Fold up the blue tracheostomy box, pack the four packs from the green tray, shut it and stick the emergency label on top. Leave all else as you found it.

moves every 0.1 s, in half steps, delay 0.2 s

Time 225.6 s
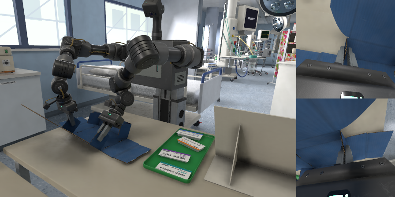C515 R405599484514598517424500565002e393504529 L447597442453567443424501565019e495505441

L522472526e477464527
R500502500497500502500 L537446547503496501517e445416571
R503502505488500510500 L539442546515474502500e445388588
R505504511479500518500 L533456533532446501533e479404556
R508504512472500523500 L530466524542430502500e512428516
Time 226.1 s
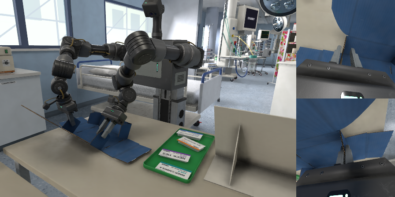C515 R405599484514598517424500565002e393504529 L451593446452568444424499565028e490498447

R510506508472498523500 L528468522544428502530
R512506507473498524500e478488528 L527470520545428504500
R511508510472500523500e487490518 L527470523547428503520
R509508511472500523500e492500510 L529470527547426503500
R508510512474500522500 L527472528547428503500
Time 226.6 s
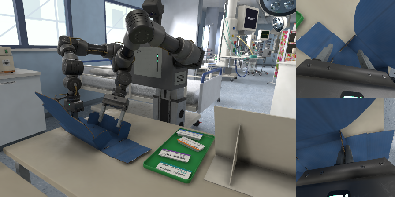C515 R407600486497600496424500565002e386502537 L458583453478584450402484515078e492481452

R508512509475500523500 L524488527544428502500
R507512507473500524500 L521506525547428503500
R507514507475500523500 L514526517547428503500
R507514507475500521500 L506534510543434504500
R506514506484500512500 L502526503527456502500e532536468
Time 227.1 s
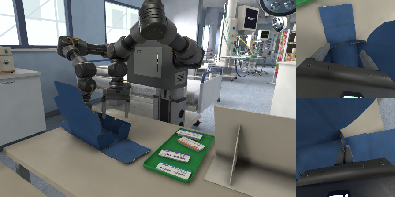C515 R409602489477594473424500565002e385503538 L465579460498598480414488450095e505479441

R504516502 L501512502
hold
R499512503503498498500
hold
hold
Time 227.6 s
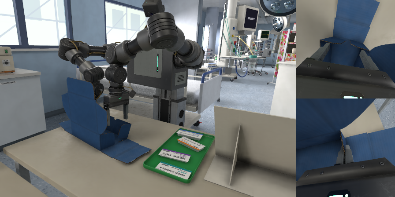C515 R410604490467586461424500565002e387507535 L466584461500600499435500424095e512486434

R500512500
L500510500
L504530500502498499500
L509542499
L506536498
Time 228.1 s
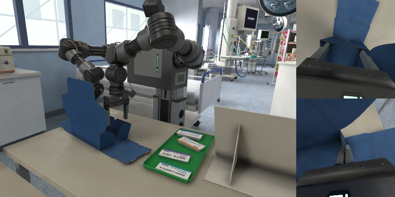C515 R410604490467586461424500565002e387507535 L466584461500600499435499424095e512487433

L501522497501500502492
L494512494
L492512491500500500484
L491512489
L492510491498500501492
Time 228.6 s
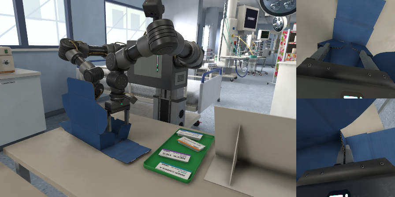C515 R410604490467586461424500565002e387507535 L467591461500600501435501424091e512492432

L493512493
L492512491498500501493
L492514491
R500510500 L493512493500500500497
R500506500 L498514497
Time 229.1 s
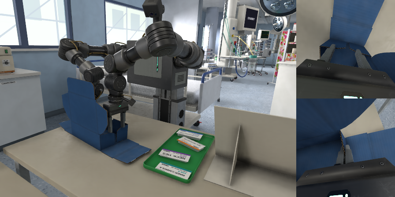C515 R410604490467586461424500565002e387507535 L465593459500600500435500424063e511493432

R500504500505500497524 L499514498
hold
hold
hold
hold
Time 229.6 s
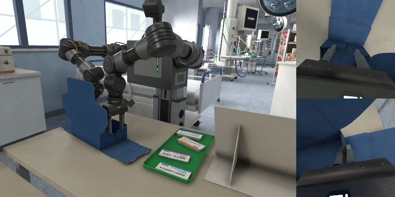C515 R411604490468587462424500565015e387507535 L464594458500600500435500424058e511494432

hold
R505480508500500500500
R520442523e513442494
R513424542501500494492e493422523
R487434561505498485500
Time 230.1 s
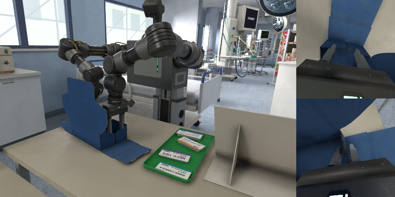C515 R411603491468587463424500565026e387506535 L464594458500600500435500424058e511494432

R458454575507498477486
R444466579507498474500
R438482578507496474496
R435500573507496474500
R431520566509496473495e453534663
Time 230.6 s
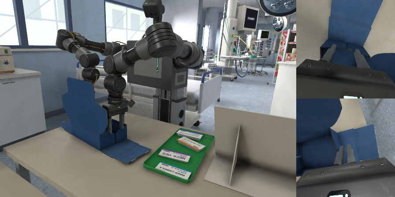C515 R407588506480591465424508564010e375494556 L464594458500600500435500424058e511494432

R428536558509498473500e472540634
R425548553507498474500e484542612
R427554549507498474500
R441544538504496481500
R468524521502498489500
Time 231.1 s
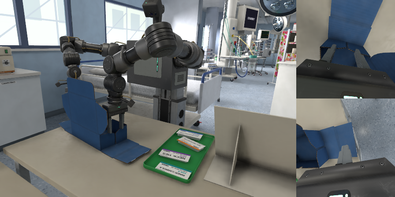C515 R390593522502596471425521563000e365502593 L464594459499600500435500424059e511494432

hold
hold
hold
hold
R498502497
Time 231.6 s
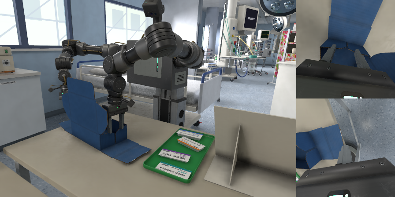C515 R382599528511596473426526562000e365506601 L464594459499600500435500424059e511494432

R498502494
hold
R500502496
hold
hold
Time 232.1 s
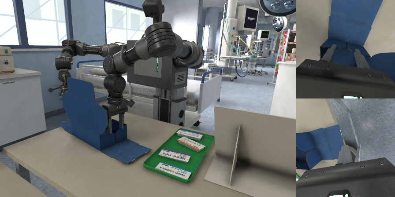C515 R382599527511596473426526562000e364506601 L464594459499600500435500424059e511494432

R501526497499500498500
R504552495497500495500
R506570494493500493500
R506564494493500493500
R511542488493500493500
R519514481493500493500
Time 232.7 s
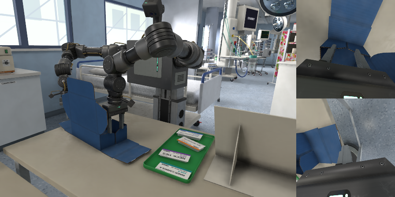C515 R383609526514594470427531561000e364512600 L464594459499600500435500424059e511494432

R524482478493500493500
R523460480493500493520e499480506
R522444479490500492500
R522436479489502490540
R533430470487504494540
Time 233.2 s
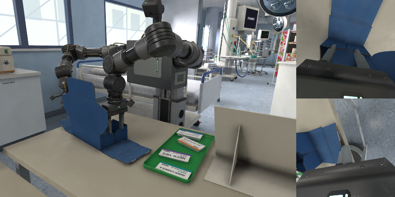C515 R387607523519591464430538560000e364514601 L464594459500600500435500424059e511494432

R543428460487504501540
R554438454496504512536
R559450448503504519539
R564468445510502520500e510448375
R564482445511500517500
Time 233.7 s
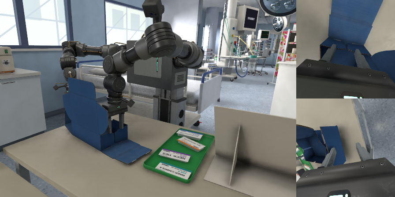C515 R396591515516589457431541559070e364508601 L464594459500600500435500424059e511494432

R561500447509500511500
R558514449505500504497
R545522459497498495500
R534522468492498488476
R527518476492498488500
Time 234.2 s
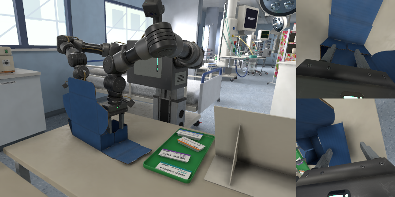C515 R412589502507592462428531562087e368501572 L464594459499600500435500424059e511494432

R527510476496500493473
R529504474
R527502476501500502500
R518504484
hold
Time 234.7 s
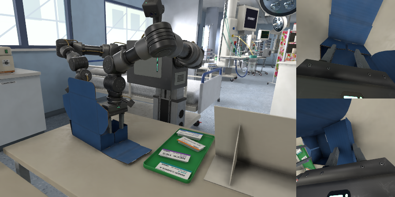C515 R419592496513590457430538560044e369506567 L464594459500600500435500424059e511494432

hold
hold
R499516498509500511500e517486460
R499526498518500521500e535476425
R498528494520500528500e548474408
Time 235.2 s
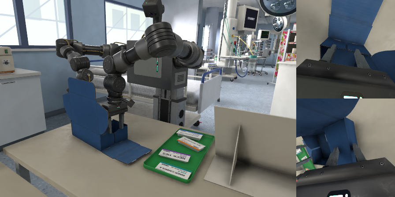C515 R420592495512590458429537560044e370506563 L464594459500600500435500424059e511494432

R496524493516502528500
R491522494511502528500
R488524493509502530494
R484538486503502534500
R478552484496502534481
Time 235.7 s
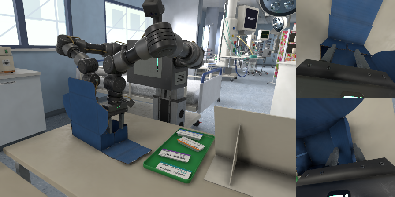C515 R420598494491595470424513564044e380501545 L464594459499600500435500424059e511494432

R477546491493500523500
R483528496495500510485
R484520505
R488516503500500500490
R489514502500500500492
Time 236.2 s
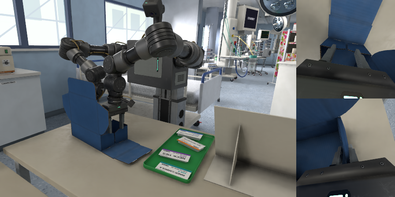C515 R416605493473591468424500564017e389506533 L464594458499600500435500424059e511494432

R493510500500502500494
R494510499502502499495
hold
hold
hold
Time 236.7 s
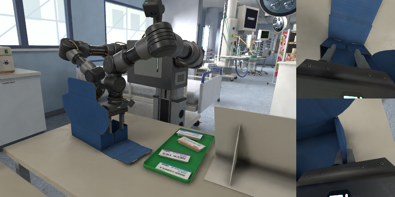C515 R415606493472590467423500564009e388507534 L464594458499600500435500424059e511494432

hold
R496518498502502499505
R496526498
R496532498
R494536499502502499505
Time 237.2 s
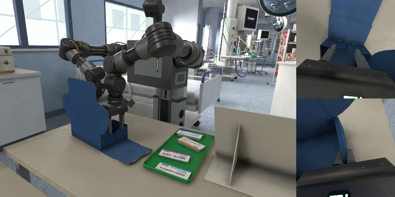C515 R415606493472590467423500564009e388507534 L464594458499600500435499424059e511494432

R494536499
R493538497
R493534497498500504505
hold
R492530495
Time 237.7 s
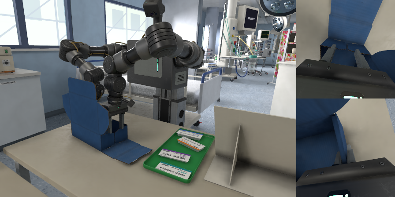C515 R415608494474592470424500565010e388509534 L464594458499600500435500424059e511494432

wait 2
R492518495493500504500e505510492 L500492500
R492510495 L506472498500506500486
R492508495 L526454488498528504500
L553452475495556508470e570450479
R491508497 L568464461495570510500e592460469
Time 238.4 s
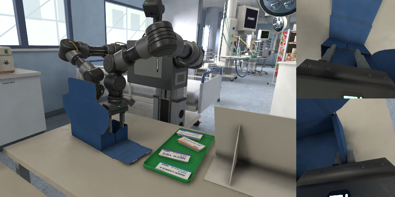C515 R415609494475592470424500565010e388508534 L465592459500600500435500424060e512493432

R488508500 L573478451496574512473e609474466
R485508503 L568492442496574512500
R484508505 L564504440495576510484
R486508504 L560514438493576512500
L558522439493574512500
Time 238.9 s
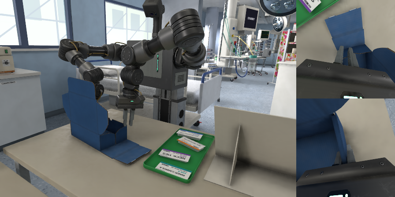C515 R415608494474592470424500565010e387508535 L481583449490599499405490470015e534485425

R491512501 L550538442493574512500
R491514501 L540554448495574510500e585566484
L530570454493576512500e568572487
L521572465493570512500e545560492
L510548479495546508500
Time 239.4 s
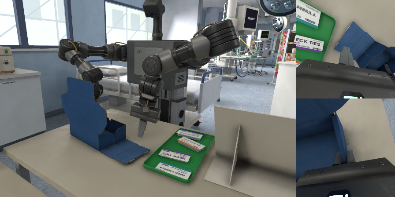C515 R414608494474592470424500565010e386508536 L494591434481598504408481534000e560494419

L502520492498520504500
hold
hold
hold
hold
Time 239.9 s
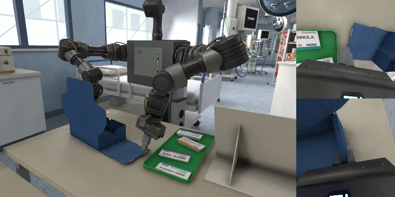C515 R413609494475592470424500565010e386508536 L497600429477597508426477563000e566502418

L496500500
hold
L496500500
hold
hold
L490546495503500498500e485538495
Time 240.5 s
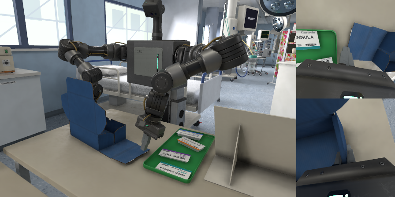C515 R413609494475592470424500565010e386508536 L497600430477597508426477563000e566502418

L483584492506502498500e479572492
R493514500 L481574500e475558495
L479530509501500502500
L481496515501498509500
L481488515503498515500
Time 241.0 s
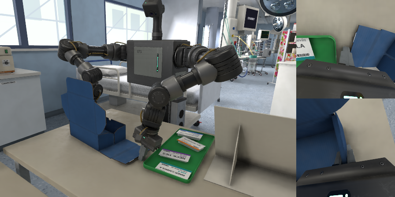C515 R413609494475592470424500565010e386508536 L495611429478597511426476563000e562512417

L481476512503498519500
L481464512505496523520
L479454516510496522500
L474446519512498523540
L460438530507498522533
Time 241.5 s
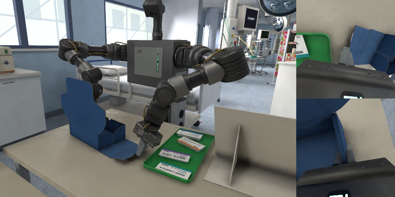C515 R413609495474592471424499565010e386508536 L492606431465593512428466560004e568512418

L452434536498496515540
L445438545489494505527
L438450552482496495531e407450493
L434466552482498487500
L434480552483498485500
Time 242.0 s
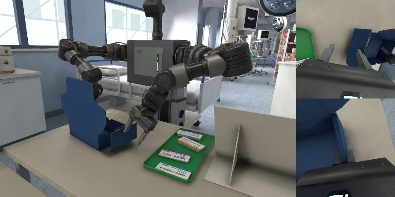C515 R413609495474592471424499565010e386508537 L482591439455589510431458559076e571508418

L437498550491500489500
L440512548498500497496
L453522537505500504500
L463524528508500509477
L472518523508500509500
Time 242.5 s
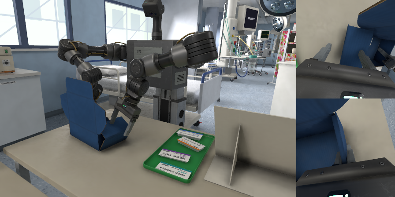C515 R413609495475592471424499565010e386508536 L467589452461592502428468561084e543501419

L472510523506500506473e481512503
L468504525e467498507
L469504522499502498500
L479504516
hold
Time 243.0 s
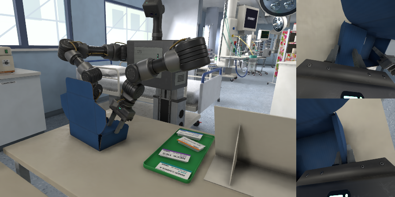C515 R413609495475592471424499564010e386508536 L460592458456590506429462559044e537505420

L499502498
hold
hold
hold
L495516503491500489500
L493526504483500480500
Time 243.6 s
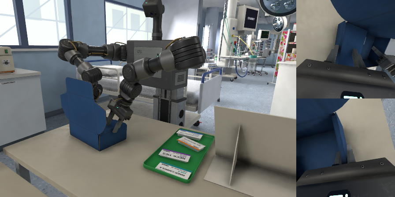C515 R413609495475592471424500564010e386508536 L458592460457590506430462560044e533505421

L489530502476500477500
L492524495474498481500
L495522492473498484500
L495524489474498486495
L490540480469498492500
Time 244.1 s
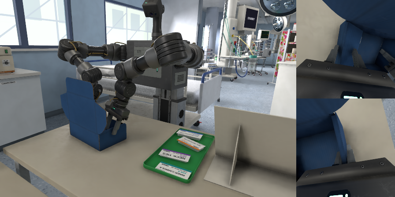C515 R413609495475592470423500564010e386508536 L457596460468595493426480564043e517502427

L485552476465498501483
L491544479476498503500
L499524487491500504490
L506518487498500501490e503504498
L505516490500500500492e505502497
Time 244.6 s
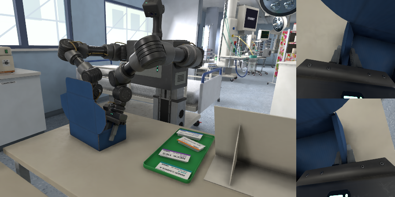C515 R413608495475592471424500565010e386508536 L456604456473591469424500565027e501505436

L503512491500500500481e504508495
Le504510495
hold
L498506497
hold
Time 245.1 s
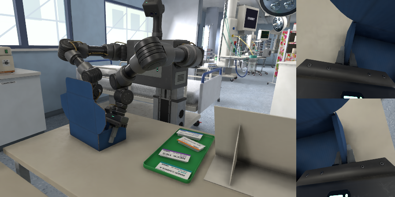C515 R413608495475592471424499565010e386508536 L457606455473591468424500565009e502506436

hold
hold
hold
L498514497502500499505
L498522497
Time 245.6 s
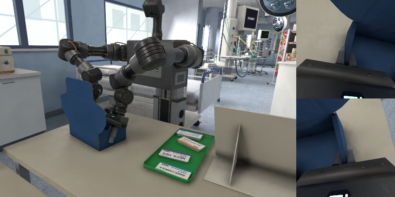C515 R413608495475592471424499565010e386508536 L457606455473591468424500565008e502506436

L498530497
L498534497502500499505
L498536497
L498538497
hold
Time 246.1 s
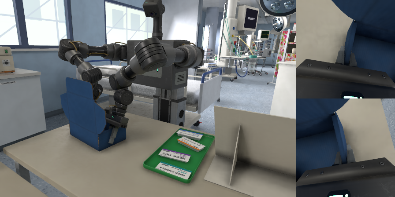C515 R413608495475592471424500565010e386508536 L457607455474591468424500564009e502507435

L497530495496502505505
hold
hold
R495508492493500504490 L498516497496502505490
R492504488493500504517 L500506500496502505516
R491502487 L500502500
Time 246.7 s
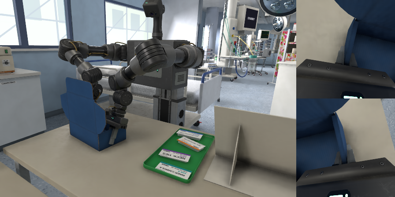C515 R413608495475592471424500565010e386508536 L457608455475592470423501564009e502508435

L500502500494502506500
hold
hold
hold
R499502498497500502504 L500502500497502502505
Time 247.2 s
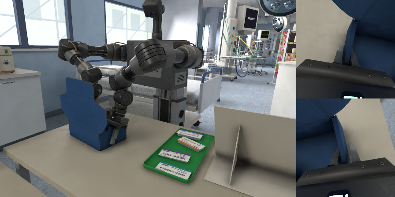C515 R412608494474591469424500565027e386507536 L458608455474592469423500564024e502508435

R502478503 L503478505
R507450507 L508450512
R514430515 L514430517e498434511
R518426521 L520426523
R521430525 L521430522
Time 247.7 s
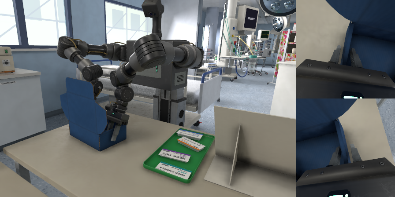C515 R413602495473591468424500564031e386504537 L458602456473591468424500565030e502504436

R515436524503500501508e514436503 L519436519
R492452531507500496500e490446533 L528454496
R467468540511500491514 L540476474
R452478547514500489500 L550490459
R452480547516500488506 L550492459
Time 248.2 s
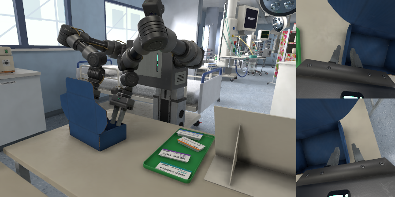C515 R414586502474592470424500564045e388488539 L465587459473591468424500565030e504488438

R452478547516500488500 L553494461
R452478547513500487500 L558498465
R450478548513500487500 L559502469
R454480546514500489500 L559506474500498500503e560502476
R471488528510500494500 L560508478503488501500
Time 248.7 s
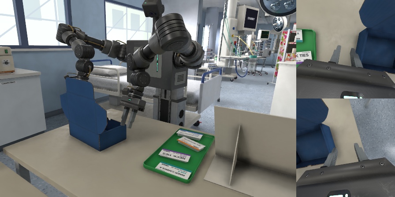C515 R402581514485597481423500564052e376485561 L478585449473591468424500565030e520488429

R488496510 L563510479503472501510
L564512478506450501500
L564514481507430500506
L560514483510420501500
L560514486510418501507
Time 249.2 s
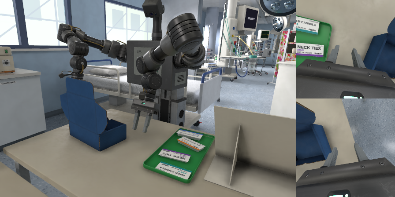C515 R397579518489598487423500564052e372484571 L494587443480592465411497545046e530488425

L563514483510418501500e510496501
L566516484510418501506
L566516484510416501500
L562514486510418501506
L561514484508418502500
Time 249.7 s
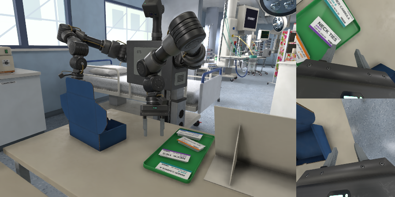C515 R397579518489598487423500564052e372484571 L509591439504595468403495475059e532487425

L561514484508420502507e562508486
L561514484510422501500
L551510486508432502500
R501500502 L537508491506452501500
L519504497503474501500
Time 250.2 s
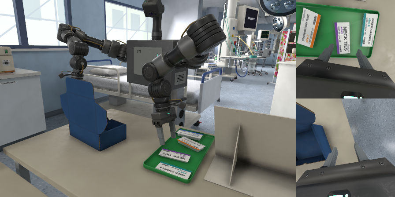C515 R397579518489598487423500564052e372484571 L524594436520597484442499419072e547489421

L507502500502490499500
hold
L500500500
hold
hold
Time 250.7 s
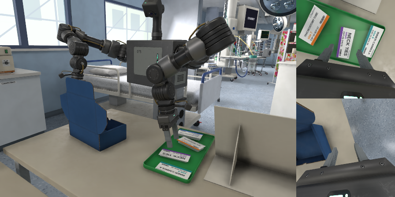C515 R397579519489598487423500564052e372484571 L528595435522597490457501410072e555491420

R500500500
hold
R499500503 L503498501
hold
hold
hold
